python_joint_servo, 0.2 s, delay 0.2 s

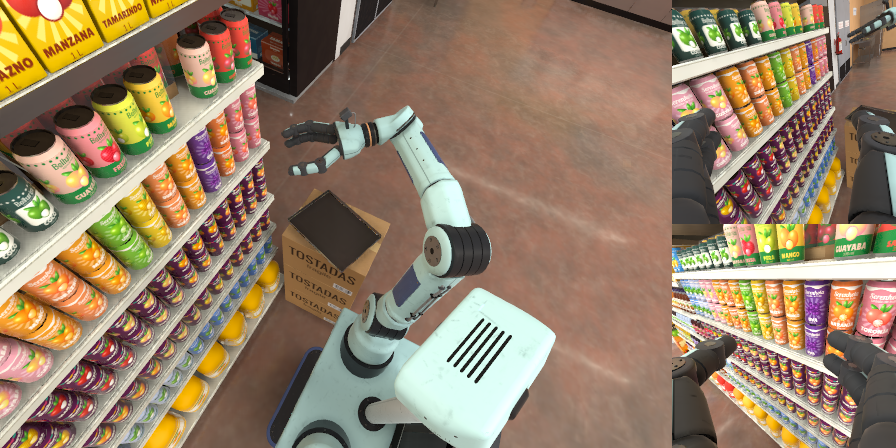R joints 71 -22 18 103 37 109 -34, 455 -369 1460, 77 60 -22, 58 -80 -17, 106, tips 0 -68 177, 15 60 178, -15 60 178. L joints 11 -22 -22 110 29 97 -50, 411 325 1431, 61 -78 -14, -79 -59 -19, 152, tips 0 92 177, 15 -91 178, -15 -91 178. Torso joints 525. Camera 168 130 2042, 15 -52 -84, -89 -44 11
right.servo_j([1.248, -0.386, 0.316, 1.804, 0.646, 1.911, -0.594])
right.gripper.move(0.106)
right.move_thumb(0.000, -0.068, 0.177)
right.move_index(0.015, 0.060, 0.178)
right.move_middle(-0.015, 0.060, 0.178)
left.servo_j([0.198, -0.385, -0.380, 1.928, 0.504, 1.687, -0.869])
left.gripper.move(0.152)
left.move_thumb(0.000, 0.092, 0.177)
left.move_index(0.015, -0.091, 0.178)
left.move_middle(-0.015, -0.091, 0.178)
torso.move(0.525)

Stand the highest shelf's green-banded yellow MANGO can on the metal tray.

right.servo_j([1.317, -0.392, 0.528, 1.617, 0.778, 1.786, -0.438])
right.gripper.move(0.083)
right.move_thumb(0.000, -0.054, 0.177)
right.move_index(0.015, 0.049, 0.178)
right.move_middle(-0.015, 0.049, 0.178)
left.servo_j([0.198, -0.384, -0.381, 1.929, 0.504, 1.687, -0.871])
torso.move(0.526)
